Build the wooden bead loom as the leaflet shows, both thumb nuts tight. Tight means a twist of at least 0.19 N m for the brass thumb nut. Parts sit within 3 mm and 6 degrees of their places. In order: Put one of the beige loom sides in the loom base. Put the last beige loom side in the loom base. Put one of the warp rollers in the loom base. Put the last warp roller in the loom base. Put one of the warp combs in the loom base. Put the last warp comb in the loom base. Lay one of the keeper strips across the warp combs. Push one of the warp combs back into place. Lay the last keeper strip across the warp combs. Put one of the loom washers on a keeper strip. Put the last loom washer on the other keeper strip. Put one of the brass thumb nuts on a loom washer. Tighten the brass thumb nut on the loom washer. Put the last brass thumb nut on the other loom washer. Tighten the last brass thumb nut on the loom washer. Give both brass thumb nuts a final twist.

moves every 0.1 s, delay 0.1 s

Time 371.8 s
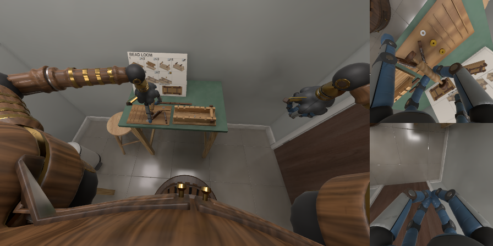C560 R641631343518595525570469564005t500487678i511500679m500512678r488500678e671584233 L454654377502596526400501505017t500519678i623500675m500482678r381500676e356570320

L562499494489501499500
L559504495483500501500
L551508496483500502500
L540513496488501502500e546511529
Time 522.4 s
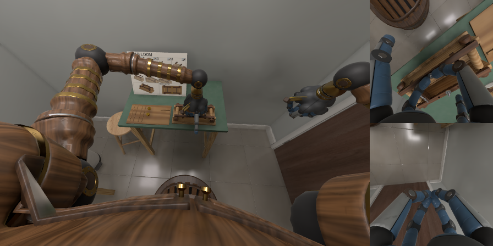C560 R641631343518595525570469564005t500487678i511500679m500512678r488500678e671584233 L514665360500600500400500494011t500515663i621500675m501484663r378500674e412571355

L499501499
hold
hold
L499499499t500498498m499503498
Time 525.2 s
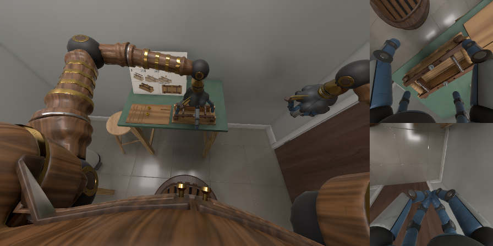C560 R641629343518595525570469564005t500487678i511500679m500512678r488500678e671583233 L514653359500600500400500494195t500609679i610500679m500391679r390500678e411563355

R494499500500499501500 L494499500500497500500t500490500i494500500m500506500r507500500
R484499501499498502500 L485499501501494499500t500487500i489500500m500512500r512500500
R470498504498496504500 L475500503503489498500t500489500i488500500m500512500r512500500
R456498507498493507500e498504526 L467500504506483496500t500494500i489500500m500511500r512500500e463498487
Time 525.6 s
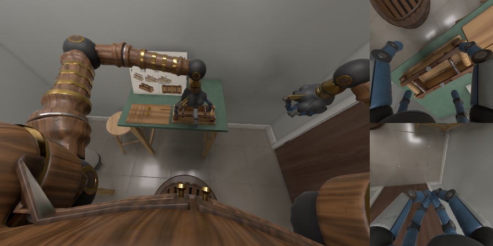C560 R633629344514596524569473567005t500487678i511500679m500512678r488500678e670584237 L508653360501600502401501484175t500597679i599500679m500402679r402500679e404563353

R446499509497489510500e497507530 L463500504509480494500t500495500i489500500m500511500r512500500e456498483
R441500509496487513500e495513532 L463499504510478493500t500496500i489500500m500512500r512500500e455502479
R439501509497485516500e492518532 L465500503510476492500t500494500i489500500m500511500r512500500e457506478
R439502510498483518500e490522530 L466500504509475492500t500493500i489500500m500512500r512500500e460509478
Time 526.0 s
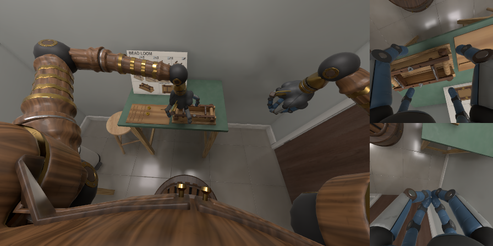C560 R608630348492598520558488580005t500487678i511500679m500512678r488500678e669588250 L493653363508598518413516453155t500591679i585500679m500416679r417500679e385564344

R439504510499482520500e487529528 L467500504506474493500t500492500i489500500m500512500r512500500e465512478
R439505510500482521500e484535526 L467501504503473493500t500491500i488500500m500512500r512500500e469513478
R438507510502482521500e481540524 L468501504501473494500t500491500i488500500m500512500r512500500
R438510510503483521500e478543522 L468501504500474494500t500491500i488500500m500512500r512500500
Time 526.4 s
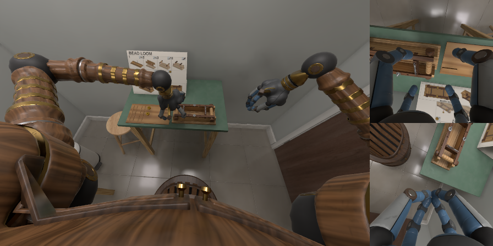C560 R580632352459590513535503593005t500487678i511500679m500512678r488500678e663602261 L479653365509596527441527424128t500579679i571500679m500431679r432500679e370569333

R439515510504484521500e475546519 L468501505499474494500t500491500i488500500m500512500r512500500
R441519510505486520500 L469501505499473495500t500491500i488500500m500512500r512500500
R446526509506488517500 L469502504498473495500t500489500i488500500m500512500r512500500
R454534507506490515500 L469503504497473495500t500488500i487500500m500512500r512500500
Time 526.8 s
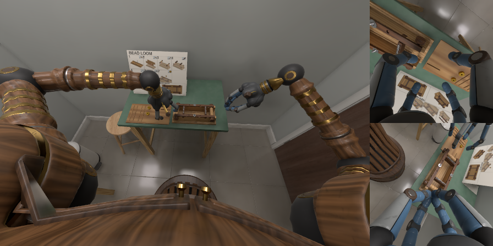C560 R554640357434575506513504599005t500487678i511500679m500512678r488500678e651622268 L465654368506596529480529406101t500567679i556500679m500446679r446500679e360576323

R467538504505493512500e473540496 L469503505496473496500t500488500i487500500m500512500r512500500e485511482
R483537502503496508500e480530491 L469503506494474496500t500488500i487500500m500513500r512500500e488507485
R494529501502498505500e487521491 L468504506491475497500t500487500i487500500m500513500r512500500e490507486
R499519500 L468505506489475498500t500487500i487500500m500513500r512500500e493507490
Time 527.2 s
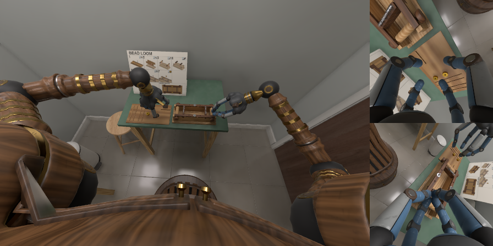C560 R544655358424564503504500600005t500487678i511500679m500512678r488500678e642636265 L451656370502598520521520404070t500550679i541500679m500461679r461500679e354580315

R500510499 L468507506488476498500t500487500i487500500m500512500r512500500e494507491
R500504499 L468510506488478499500t500487500i494500500m500506500r506500500
L472514506490481500500t500487499i494500499m500505499r505500499
L477518504493484500500t500498499i496500499m500504499r503500499
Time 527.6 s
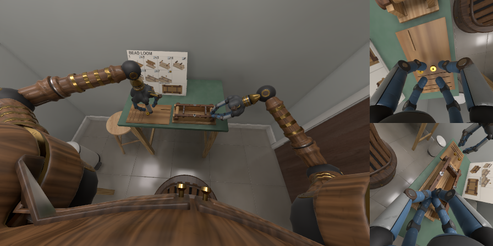C560 R544657358423564503504500600005t500487678i511500679m500512678r488500678e642637264 L437661373500600503553503415042t500533679i530500679m500471679r471500679e351584311

L485519502496488500500t500498498i491500497m500509497r509500497
L493515500499494500500t500496500i499500500m500501500r501500500
L499510499t500497501e502504501
L501507499t500497501e502502502
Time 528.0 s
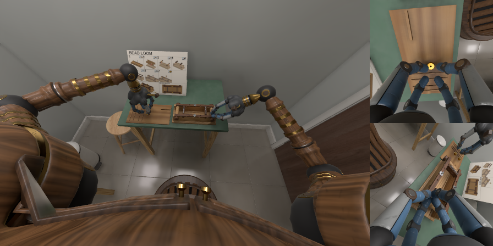C560 R544657358424564503504500600005t500487678i511500679m500512678r488500678e642637264 L433668373501600500562499422035t500529678i526500678m500475678r475500678e351588309

L501503499t500500499i499500500m500501500r501500500e503502503
L500501499t500496498i494500497m500506497r506500497e502501502
L500500499t500499500i499500500m500501500r501500500
L500500499500499500500t500497499i496500498m500503498r503500498
